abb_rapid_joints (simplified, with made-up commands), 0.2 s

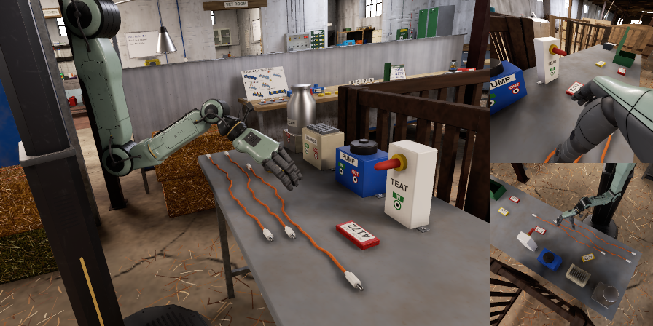R joints 42 -6 125 -13 -74 56, 433 -336 123, 47 -3 -88, 0 -100 3, 115, tips 19 -13 148, 27 125 149, 5 126 150, -16 126 145. Torso joints 738. Base. Camera -130 -1015 482, 51 79 -34, 82 -57 -9
MoveAbsJ [42.0,-6.5,125.0,-12.9,-73.8,55.7], v10, fine, tool0;
g_MoveTo 115.2;
Set_thumb [19.4,-12.8,147.6];
Set_index [27.3,125.1,149.1];
Set_middle [5.1,125.7,149.9];
Set_ring [-16.2,126.1,145.4];
Set_torso [737.9];
Set_base [0.0,0.0,0.0];

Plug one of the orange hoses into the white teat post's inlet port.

MoveAbsJ [42.1,-6.2,125.8,-12.7,-74.8,55.4], v150, fine, tool0;
Set_thumb [19.3,-12.8,147.6];
Set_torso [717.0];
Set_base [-0.1,0.0,0.0];
